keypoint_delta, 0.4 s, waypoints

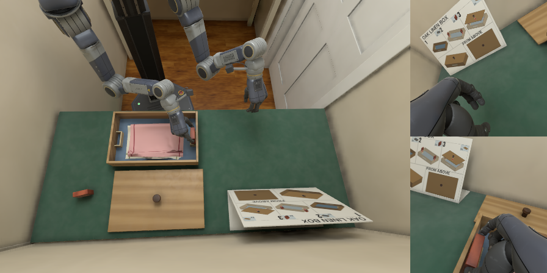R -18 850 306, 49 86 -11, 2 -14 -99, 36, tips 15 12 124, 15 81 125, 6 45 63, -10 43 56, -22 42 50. L 226 762 416, 0 100 0, -32 0 95, 30, tips 15 -24 124, 24 -69 126, 6 -69 125, -10 -40 66, -21 -39 59. Base. Camera 1735, 5 94 33, 100 -5 0

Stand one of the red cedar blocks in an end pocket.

R506511493492500497492509527t502523497i502477496r500500500l500500500 L500500500499500504502500496t500500500i500500500m500500500r500500500l500500500 B500500500
